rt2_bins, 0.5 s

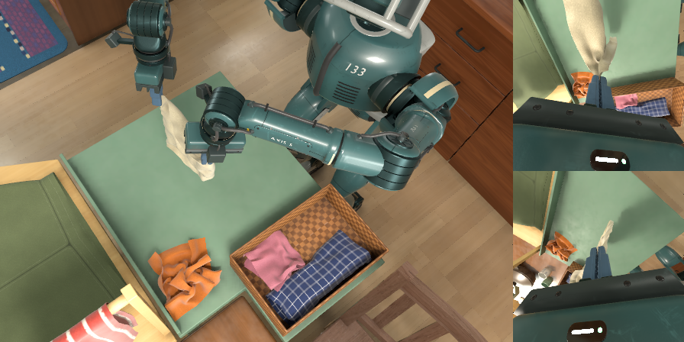R 513 -148 282, 14 14 -98, -69 -70 -20, 2. L 507 34 279, 13 -14 -98, -85 49 -19, 2. Base. Camera 734 437 1212, -28 -31 -91, -79 61 4

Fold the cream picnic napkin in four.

0 128 128 128 128 128 128 243 128 128 128 128 128 128 255 128 128 128
